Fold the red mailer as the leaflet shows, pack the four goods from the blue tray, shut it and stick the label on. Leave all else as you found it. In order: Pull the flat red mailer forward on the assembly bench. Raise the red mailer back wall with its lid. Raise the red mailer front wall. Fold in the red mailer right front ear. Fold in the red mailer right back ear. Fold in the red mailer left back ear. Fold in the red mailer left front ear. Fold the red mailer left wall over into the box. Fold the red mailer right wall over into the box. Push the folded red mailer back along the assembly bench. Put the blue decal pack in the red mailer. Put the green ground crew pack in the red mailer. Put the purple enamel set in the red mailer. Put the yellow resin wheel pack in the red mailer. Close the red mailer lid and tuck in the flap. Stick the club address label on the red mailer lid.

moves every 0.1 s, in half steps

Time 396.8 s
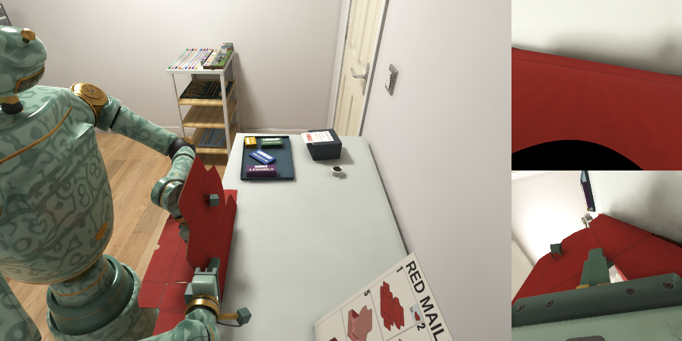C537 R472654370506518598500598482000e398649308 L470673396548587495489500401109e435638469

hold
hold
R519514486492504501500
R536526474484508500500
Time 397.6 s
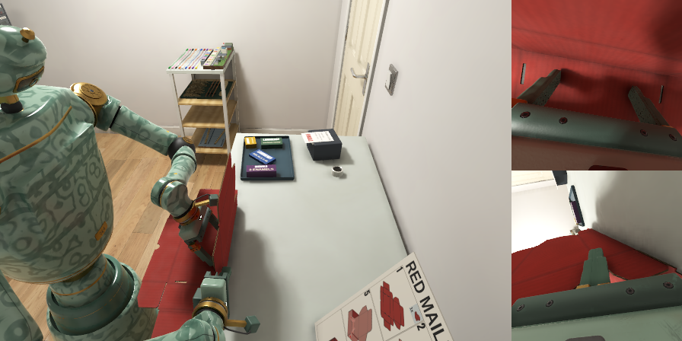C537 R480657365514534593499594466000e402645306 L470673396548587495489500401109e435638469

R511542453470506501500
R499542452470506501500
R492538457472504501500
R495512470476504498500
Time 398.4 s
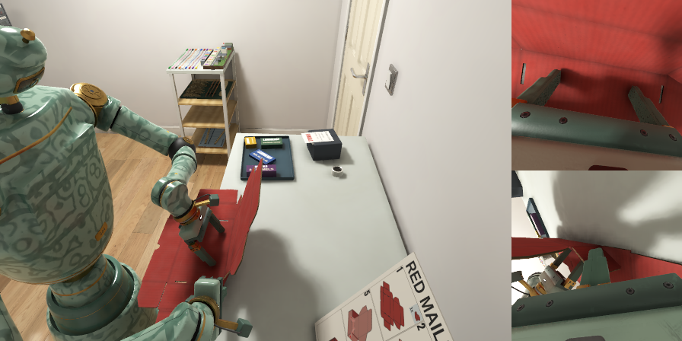C537 R477663356515566574496575434000e400639297 L470673396548588495489500401109e435638469

R483488528479492510500
R492488539479492510500
R499490544477492508500
R504494542477496506500
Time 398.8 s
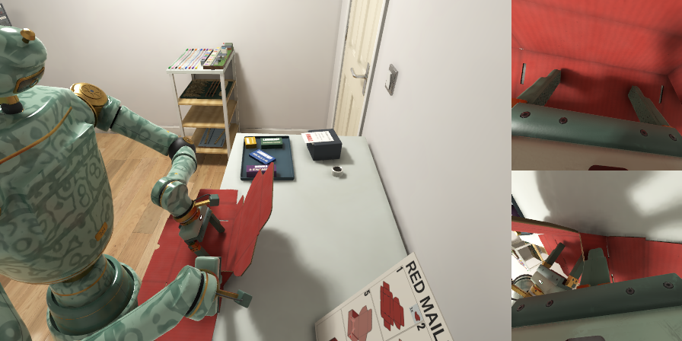C537 R474660363506578563495563422000e407634299 L470673396548588495489500401109e435638469

R510496539476498504500
R516500539476500502500
R527512544476500502500
R533522547476500502500
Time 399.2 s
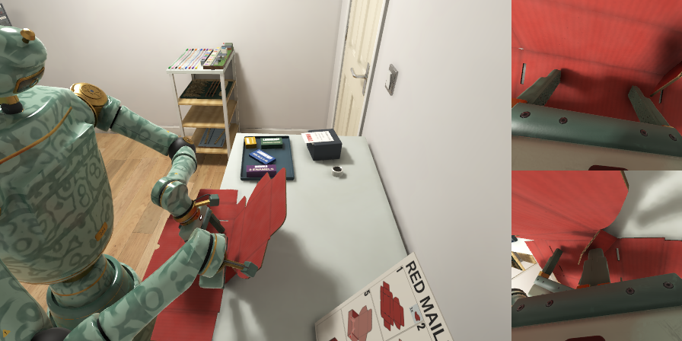C537 R477660371504588548494548412000e416630306 L470673396548588495489500401109e435638469

R534528539480500502500
R531528525484500500500
R519520512
hold
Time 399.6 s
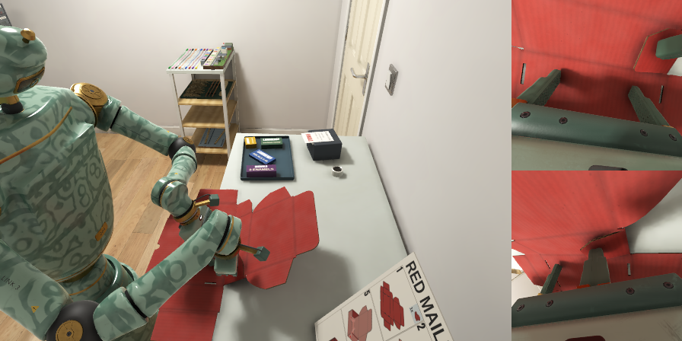C537 R482665377503593537494537407000e423628316 L470673396548588495489500401109e435638469

hold
hold
hold
R504504500
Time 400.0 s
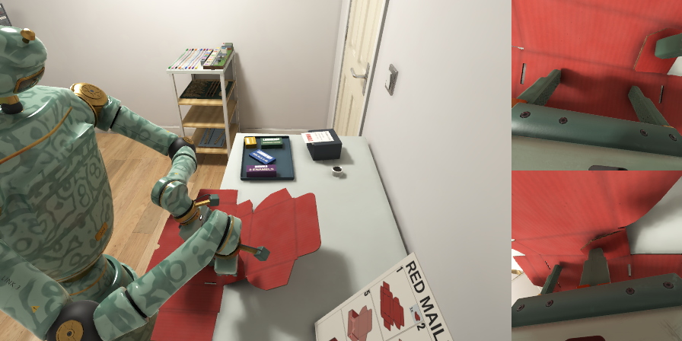C537 R482665378503593537494538407000e423628316 L470673396548588495489500401109e435638469

R506504499
R506504499
hold
hold
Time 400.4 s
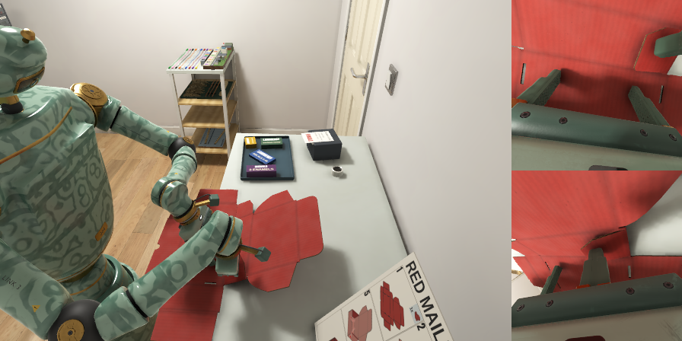C537 R483666378503593537494538408000e423628316 L470673396548588495489500401109e435638469

R492480479
R479462456
R476464438
R471480435e468494445 L500524502
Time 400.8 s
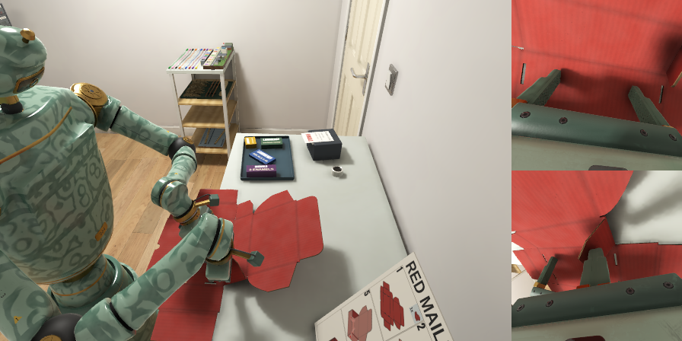C537 R479659368504593537494538408000e420626308 L470673396548588495489500401109e435638469

R444494447500500500500e451508439 L500510504507500505500
R412504467500500498500e435514432 L498494504507500509500
R392508489498498496500e433514438 L493492507506498517500
R386506508497494494500 L487494511505496526495
